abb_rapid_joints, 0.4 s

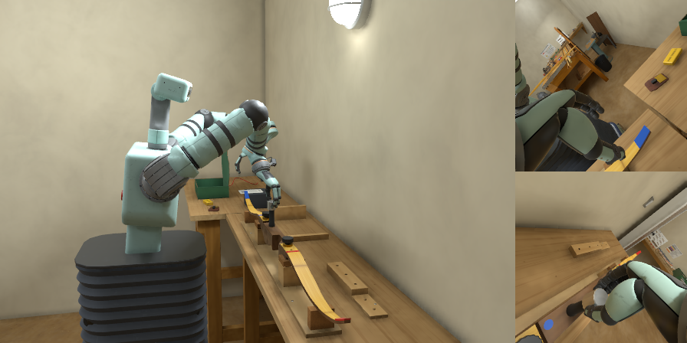R joints 131 26 -106 100 -107 113 -58, 414 -25 190, 0 0 -100, 32 -95 0, 22, tips 13 21 104, 18 55 105, 3 56 105. L joints 116 83 -120 78 -119 149 -54, 410 476 217, 1 0 -100, 100 -1 1, 58, tips 13 -4 105, 17 -74 105, 3 -75 106. Torso joints 249. Base. Camera 88 -1505 583, 18 97 -18, 98 -19 -1
T_ROB_R: MoveAbsJ [131.0,25.6,-106.1,100.3,-107.2,113.4,-57.8], vmax, fine, tool0;
T_ROB_R: g_MoveTo 22.1;
T_ROB_R: Set_thumb [13.2,21.2,104.5];
T_ROB_R: Set_index [18.0,55.4,105.4];
T_ROB_R: Set_middle [3.3,56.2,105.3];
T_ROB_L: MoveAbsJ [116.0,83.1,-120.2,77.8,-119.4,149.0,-53.7], vmax, fine, tool0;
T_ROB_L: g_MoveTo 58.2;
T_ROB_L: Set_thumb [13.0,-3.7,104.6];
T_ROB_L: Set_index [17.2,-74.1,105.2];
T_ROB_L: Set_middle [3.0,-74.9,105.7];
Set_torso [249.0];
Set_base [0.0,0.0,0.0];

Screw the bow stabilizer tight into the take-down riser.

T_ROB_R: MoveAbsJ [123.6,23.0,-105.8,80.5,-92.3,128.8,-32.1], vmax, fine, tool0;
T_ROB_R: g_MoveTo 7.4;
T_ROB_R: Set_thumb [15.2,40.2,98.5];
T_ROB_R: Set_index [16.9,44.5,101.4];
T_ROB_R: Set_middle [3.3,49.2,103.3];
T_ROB_L: MoveAbsJ [116.0,83.2,-120.2,77.9,-119.4,149.0,-53.8], vmax, fine, tool0;
T_ROB_L: g_MoveTo 58.4;
T_ROB_L: Set_index [17.2,-73.8,105.1];
T_ROB_L: Set_middle [3.0,-75.0,105.7];
Set_base [0.0,0.2,0.0];
